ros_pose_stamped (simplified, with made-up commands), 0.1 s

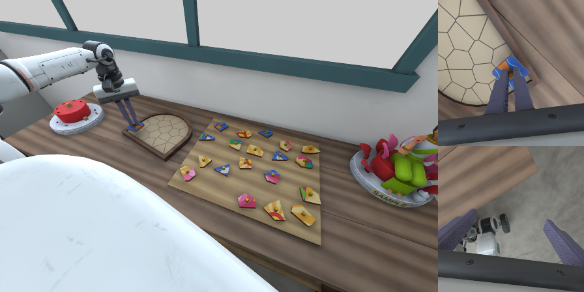R 320 -365 184, 0 0 -100, -42 -91 0, 128. L 355 636 73, 0 -1 -100, -91 42 0, 10. Base. Head 36 47. Camera 135 47 495, 55 40 -73, 58 -81 0
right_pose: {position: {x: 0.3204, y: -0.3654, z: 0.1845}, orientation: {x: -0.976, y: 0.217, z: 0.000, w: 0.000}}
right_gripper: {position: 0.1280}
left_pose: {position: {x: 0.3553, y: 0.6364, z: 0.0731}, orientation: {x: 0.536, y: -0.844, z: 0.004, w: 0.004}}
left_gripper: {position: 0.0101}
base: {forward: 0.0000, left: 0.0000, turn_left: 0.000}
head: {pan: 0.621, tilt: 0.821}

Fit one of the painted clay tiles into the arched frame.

right_pose: {position: {x: 0.3204, y: -0.3655, z: 0.1844}, orientation: {x: -0.976, y: 0.217, z: 0.000, w: 0.000}}
left_pose: {position: {x: 0.3578, y: 0.6595, z: 0.0685}, orientation: {x: 0.478, y: -0.878, z: -0.001, w: 0.000}}
left_gripper: {position: 0.0063}
base: {forward: -0.0002, left: -0.0001, turn_left: 0.000}
head: {pan: 0.619, tilt: 0.821}
